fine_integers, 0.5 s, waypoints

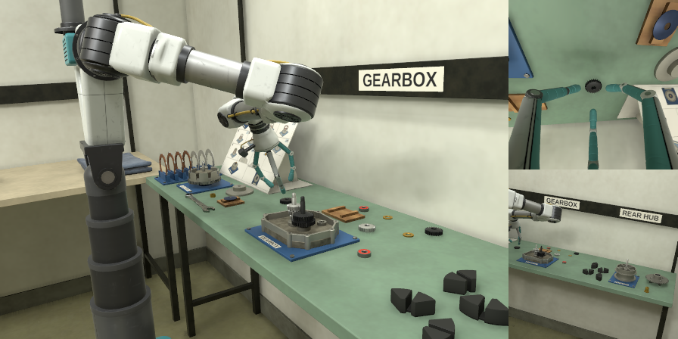R 520 -20 69, 38 14 -91, 37 88 29, 58, tips 0 -35 200, 31 18 200, -31 18 199. Base. Camera -118 -1145 416, 43 88 -22, 89 -45 -6
51999,-2005,6944,6052,27053,3202,5813,0,-3546,19952,3066,1792,19960,-3069,1768,19942,0,0,0

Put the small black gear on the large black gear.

54277,-1106,3007,6674,30584,92,5839,0,-3566,19955,3083,1751,19963,-3155,1769,19944,-1,9,0
